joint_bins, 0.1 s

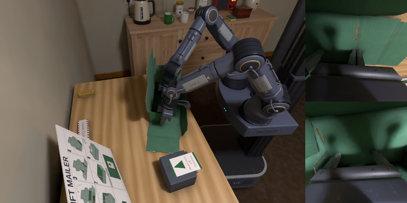R joints -23 52 2 88 -38 46 61, 525 -14 16, 18 -3 -98, 17 98 0, 99. L joints -10 43 -3 94 -29 36 18, 544 148 17, 22 -4 -98, 17 99 0, 3. Torso joints 406. Base. Camera 627 787 758, -4 -73 -68, -100 6 -1

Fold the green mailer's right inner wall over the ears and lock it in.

128 128 128 128 128 128 128 230 128 128 128 128 128 128 128 12 128 128 128 128
